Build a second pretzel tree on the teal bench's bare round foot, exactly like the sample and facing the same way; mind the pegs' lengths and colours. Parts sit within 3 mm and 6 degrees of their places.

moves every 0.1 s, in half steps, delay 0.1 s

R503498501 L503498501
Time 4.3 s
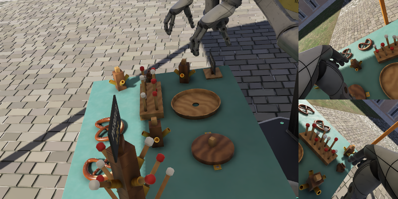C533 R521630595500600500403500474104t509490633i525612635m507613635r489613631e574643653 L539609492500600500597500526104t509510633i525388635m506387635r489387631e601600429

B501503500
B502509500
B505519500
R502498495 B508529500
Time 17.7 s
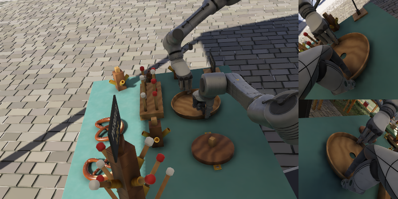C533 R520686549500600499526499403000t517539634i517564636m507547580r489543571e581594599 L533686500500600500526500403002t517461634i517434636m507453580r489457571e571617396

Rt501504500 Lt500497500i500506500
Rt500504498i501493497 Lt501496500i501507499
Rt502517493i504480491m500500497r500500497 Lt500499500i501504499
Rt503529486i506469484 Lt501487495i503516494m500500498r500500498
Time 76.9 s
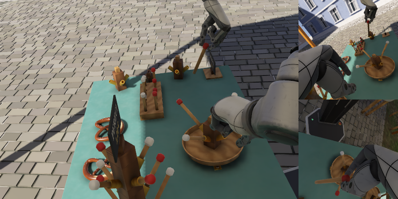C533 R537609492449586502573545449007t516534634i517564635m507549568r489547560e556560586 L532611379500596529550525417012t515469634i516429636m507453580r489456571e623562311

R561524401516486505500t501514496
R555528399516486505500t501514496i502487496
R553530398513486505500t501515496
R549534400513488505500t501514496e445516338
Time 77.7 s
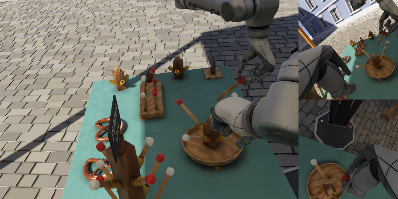C533 R557623450441580512576560475006t516535634i517565636m507549567r489547560e526569524 L532612378500596530550525417012t515469634i516429636m507453580r489456571e623562311

R537542404515488504500t501513496
R533548408515488504500t501514496
R528554415513488505500t501514496
R511562437511488504500t501514496
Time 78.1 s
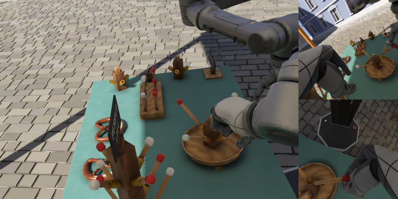C533 R564633430437576517576565489006t516534634i517564635m507549567r489547560e529574494 L532612378500596530550525417012t515469634i516429636m507453580r489456571e623562311

R495564462510490502500t501514496
R485552492t501514496
R483532511500498500500t501514496
R488512512t501514496
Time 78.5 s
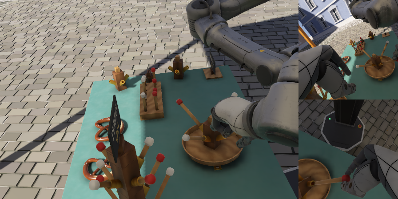C533 R563645423435574519575566497006t516534634i517564635m507549567r489547560e533579482 L532612378500596530550526417012t515469634i516429636m507453580r489456571e623562311

R496502506t501514496
Rt501514496
Rt501514496
Rt501514496
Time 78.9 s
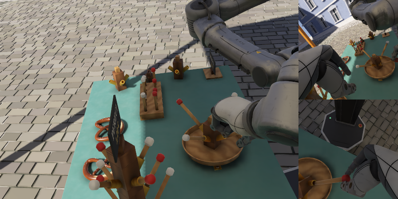C533 R562646424435574518575566497006t516534634i517564635m507549567r489547560e533580483 L532611378500596530550526417012t515469634i516429636m507453580r489456571e623562311

Rt501514496
R501498506t501514496
R499498507t501514496
Rt501514496
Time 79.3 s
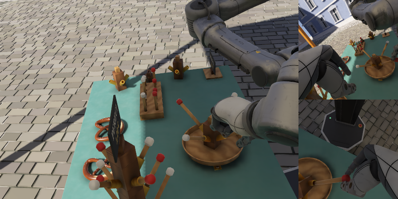C533 R562645425435574518575566497006t516534634i517564635m507549567r489547560e532580484 L532611378500596530550526417012t515469634i516429636m507453580r489456571e623562311

R502500504t501514496
Rt501514496
Rt501514496
Rt501514496
R501498502500502500500t501514496
R501498502502502499500t501514496
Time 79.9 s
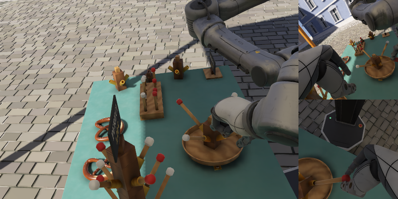C533 R562646425435574518575566497006t516534634i517564635m507549567r489547560e532580484 L532611378500596530550526417012t515469634i516429636m507453580r489456571e623562311

R500502504t501514496
R496504506t501514496
R495504507t501514496
R495504509t501514496
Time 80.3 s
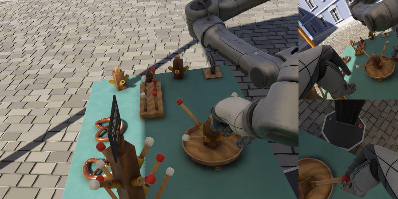C533 R561646425436574519575566497006t516534634i517564635m507549567r489547560e532581484 L532611378500596530550526417012t515469634i516429636m507453580r489456571e623562311

R497504508t501514496
R496504506t501514496
Rt501514496
Rt501514496
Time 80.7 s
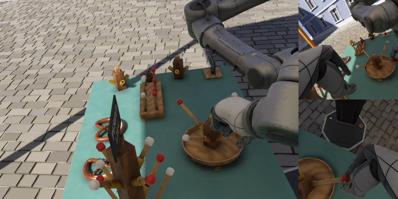C533 R560647426436574519575566497006t516534634i517564635m507549567r489547560e532581486 L532611378500596530550526417012t515469634i516429636m507453580r489456571e623562311

Rt501514496
Rt501514496
R500502504t501514496
R493510512t501514496
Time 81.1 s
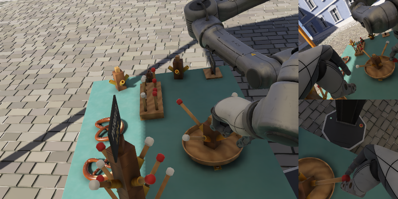C533 R560648426436574519575566497006t516534634i517564635m507549567r489547560e532581486 L532611378500596530550526417012t515469634i516429636m507453580r489456571e623562311

R488516517t501514496
R489518514502500504500t501514496
R495518509504500505500t501509497i502491497
R500510504t500502499i500498499
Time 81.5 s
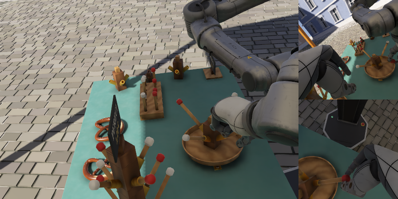C533 R557651429435573520574567497006t516534634i517564635m507549567r489547560e531582488 L532611378500596530550525417012t515469634i516429636m507453580r489456571e623562311

R501502502501500502500t500499500i500501500
hold
Rt500499500i500501500
hold
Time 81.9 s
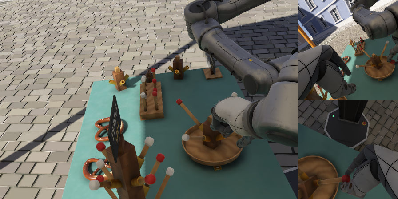C533 R557652429434572521574568498009t516532634i517566636m507549567r489547560e532583487 L532611378500596530550526417012t515469634i516429636m507453580r489456571e623562311

Rt499497500i499504500
Rt499493500i499508500m500499505r500498504
Rt499494500m500499504r500499505
Rt500497500i500504500m500499508r500499506
Rt500501500m499500505r500499506
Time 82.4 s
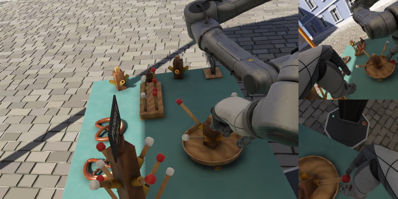C533 R557652429434572521574568498018t515526634i516573636m507548571r489545564e532583487 L532611378500596530550526417012t515469634i516429636m507453580r489456571e623562311

Rt500501500m499501504
R504494500m500500502r500499504
R513484491m500500502r500499502
R524470486500502500500t500498500i500502500m500500502
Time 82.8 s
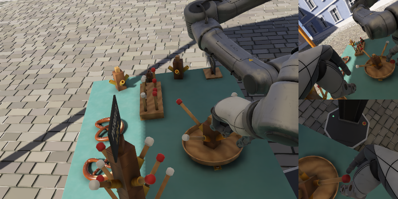C533 R557652429434572521574568498019t515527634i516575636m507548576r489544570e532583487 L532611378500596530550526417012t515469634i516429636m507453580r489456571e623562311

R532454489495506498500t499494500i500506500m500500502
R529446508488510495500t499491500i500509500m500500502
R509454549481516489500t498490500i500510500
R487468587478522486500t499491500i500509500m500500501
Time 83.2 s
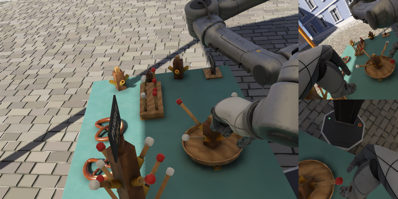C533 R563644427436574520575566493027t514521634i516581636m507547579r489543571e532580486 L532612378500595530550526417012t515469634i516429636m507453580r489456571e623562311

R470482608475526485500t499494500
R465488611477528485500
R464492609480528486500
R466494608481526485500
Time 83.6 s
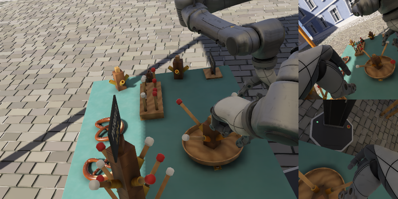C533 R559639446447583517577555469040t512513634i516589636m507547580r489543571e527581517 L531611379500596530550525417012t515469634i516429636m507453580r489456571e623562311

R464494609481526485500
R463494612481528485500
R463496612484528486500
R463496612484528486500e584476653
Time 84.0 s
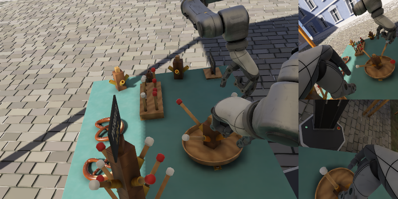C533 R553638465458590514575543450040t512512634i516590636m507547580r489543571e535581554 L532611378500595530550526417012t515469634i516429636m507453580r489456571e623562311

R462496610486530485500e591468636
R462494608486530485500e597466620
R463496607488530484500e598464604
R464498609488530484500e592456584
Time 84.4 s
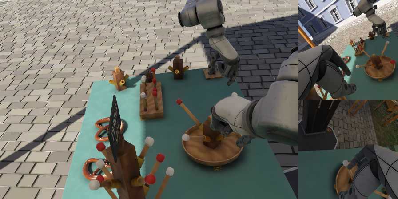C533 R546638488471595510567528431040t512512634i516590636m507547580r489543571e554575584 L532611379500596530550526417012t515469634i516429636m507453580r489456571e623562311

R462498610489530483500e586456567 Le496502502
R462496608489530483500
R462494608491530482500
R462498610493532481500
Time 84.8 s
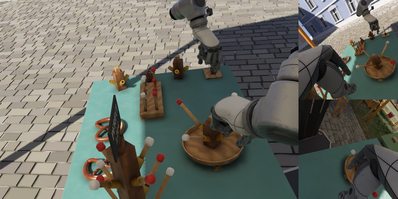C533 R538637513486599506551512415040t512512634i516590636m507547580r489543571e573566599 L532611379500596530550526417012t515469634i516429636m507453580r489456571e623561311

R462498608493532481500
R463498607494530483500
R464498609496530482500
R464498609497532481500
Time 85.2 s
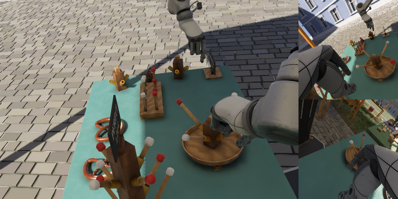C533 R531636535501600501531501405040t512512634i516590636m507547580r489543571e584558604 L532611379500596530550525417012t515469634i516429636m507453580r489456571e623562311

R463498607499532480500
R465498606499530480500
R465498606501530479500
R465502606501530479500
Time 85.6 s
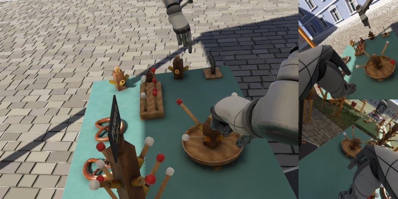C533 R524635558514599497509496401040t512512634i516590636m507547580r489543571e587558606 L532611379500596529550525417012t515469634i516429636m507453580r489456571e623562311

R465510602503528479500
R468524598504526480500
R471542586505524482500
R477560571505520484500
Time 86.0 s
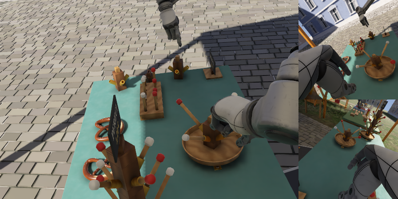C533 R517637579527596493488496401040t512512634i516590636m507547580r489543571e583565604 L532611379500596529550525417012t515469634i516429636m507453580r489456571e623562311

R485574547505514488500
R492576524504506494500
R497560508503502496500
R501538497
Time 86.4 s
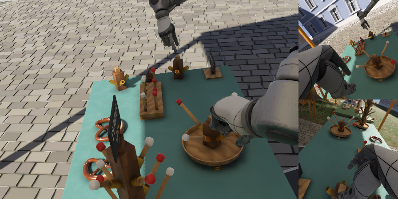C533 R513651591535593490477499403040t512512634i516590636m507547580r489543571e576579600 L531611379500596529550525417012t515469634i516429636m507453580r489456571e623562311

R503518496
hold
hold
hold
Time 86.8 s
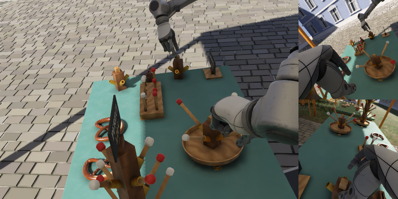C533 R513656591535593491477500403040t512512634i516590636m507547580r489543571e574583598 L532611379500596529550525417012t515469634i516429636m507453580r489456571e623562311

hold
R503498496
R504496494
R504496494
hold
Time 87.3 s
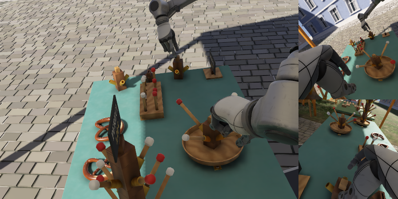C533 R513656591535593491477500403040t512512634i516590636m507547580r489543571e574582599 L532611379500596529550525417012t515469634i516429636m507453580r489456571e623562311

hold
R504516498
R504532498
R504544498
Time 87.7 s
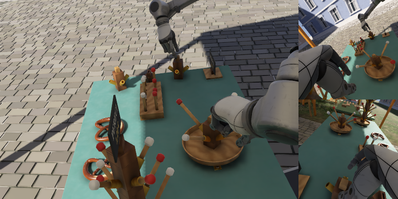C533 R513658591535593491477500403040t512512634i516590636m507547580r489543571e574583598 L532611379500596529550525417012t515469634i516429636m507453580r489456571e623562311

R503542501
R504542498
R504534498
R504520498
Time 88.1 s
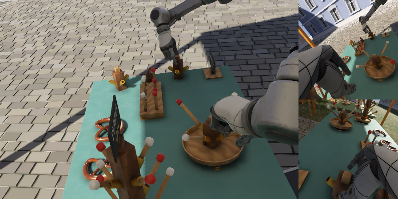C533 R513666591535593491477499403040t512512634i516590636m507547580r489543571e572590596 L532611379500596529550525417012t515469634i516429636m507453580r489456571e623562311

hold
hold
Rt501503500i500499500
Rt501506500i500496500
Rt501505500
